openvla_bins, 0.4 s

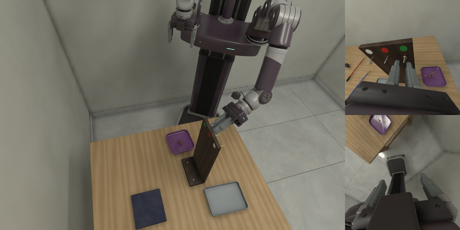R 40 -340 977, -5 62 78, -95 -27 15, 94. L 171 53 848, -80 60 8, -27 -48 83, 19. Base. Camera 973, 5 -62 -78

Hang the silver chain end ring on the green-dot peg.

128 128 128 128 128 128 255 140 126 130 128 128 128 51 128 128 128
